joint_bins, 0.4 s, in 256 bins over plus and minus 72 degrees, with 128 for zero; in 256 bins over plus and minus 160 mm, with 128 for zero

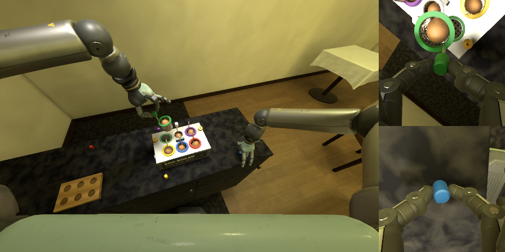R joints 87 48 -122 98 -57 -8 -54, 482 -311 908, 0 -2 -100, -98 -22 0, 13, tips 0 -17 144, 23 78 145, 0 14 147, -23 78 145. L joints 113 45 -103 110 -72 17 119, 530 161 1207, 9 -23 -97, -77 59 -22, 11, tips 0 14 143, 23 -83 143, 0 -14 146, -23 -77 146. Torso joints 890. Base. Head 0 52. Camera 132 -1 1614, 62 0 -79, 0 -100 0

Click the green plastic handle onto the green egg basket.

128 128 128 128 128 128 128 0 128 128 128 128 128 128 128 128 128 128 128 128 134 117 121 121 122 132 127 0 128 128 128 128 128 128 128 128 128 128 128 128 128 128 128 128 128 128
